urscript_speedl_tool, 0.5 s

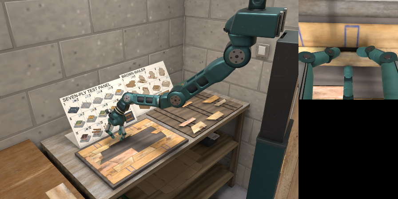R -202 815 1219, -5 100 6, 97 3 25, 40, tips 0 -27 151, 24 14 152, -26 15 153. Base. Camera 867, -1 44 90, 100 3 0

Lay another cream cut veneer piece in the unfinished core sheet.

speedl(in_tool([0.000, 0.002, 0.026, 0.00, 0.00, 0.00]), a=5)
rq_move(213)
set_thumb([0.000, 0.000, 0.000])
set_index([0.000, 0.000, 0.000])
set_middle([0.000, 0.000, 0.000])
set_base([0.000, 0.000, 0.000])
